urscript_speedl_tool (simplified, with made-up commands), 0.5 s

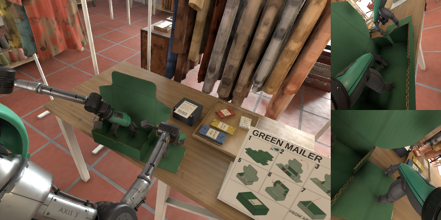R 72 694 533, -3 100 -8, 40 8 91, 76, tips 15 1 125, 23 91 125, 6 94 125, -10 40 66, -21 39 60. L -140 696 594, 0 100 0, -98 1 -19, 57, tips 15 -11 124, 24 -83 126, 7 -83 125, -10 -40 66, -21 -39 60. Base. Camera 714, 5 66 75, 100 -7 0

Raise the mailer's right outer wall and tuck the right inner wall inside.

right: speedl(in_tool([0.061, -0.075, 0.004, -0.01, 0.02, 0.22]), a=5)
right: rq_move(60)
right: set_thumb([0.000, 0.000, 0.000])
right: set_index([0.000, 0.000, 0.000])
right: set_middle([0.000, -0.002, 0.000])
right: set_ring([0.000, 0.000, 0.000])
right: set_little([0.000, 0.000, 0.000])
left: speedl(in_tool([-0.024, 0.069, 0.000, 0.00, 0.00, 0.24]), a=5)
left: rq_move(100)
left: set_thumb([0.000, 0.002, 0.002])
left: set_index([0.000, 0.000, 0.000])
left: set_middle([0.000, 0.000, 0.000])
left: set_ring([0.000, 0.000, 0.000])
left: set_little([0.000, 0.000, 0.000])
set_base([0.000, 0.000, 0.000])
